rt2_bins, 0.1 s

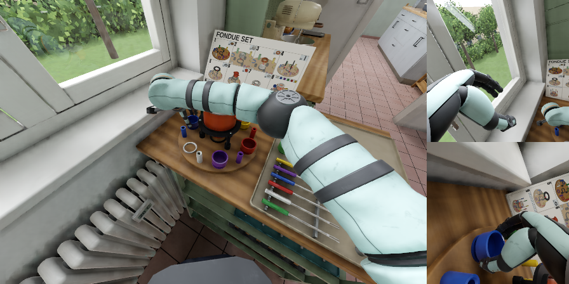R 638 20 48, -6 -24 -97, 97 -25 0, 45, tips 13 10 105, 18 67 105, 3 68 105. L 396 226 486, 36 -42 -83, -92 -33 -23, 45, tips 12 -10 104, 20 -67 105, 6 -68 105. Base. Head -6 36. Camera 199 -8 424, 64 -9 -76, -11 -99 3

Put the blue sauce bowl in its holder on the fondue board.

0 128 128 128 128 128 128 159 128 121 129 129 134 129 127 130 129 128 128 128 128 128 128 113 128 128 128 128 128 128 128 128 128 128 128 128 128 128
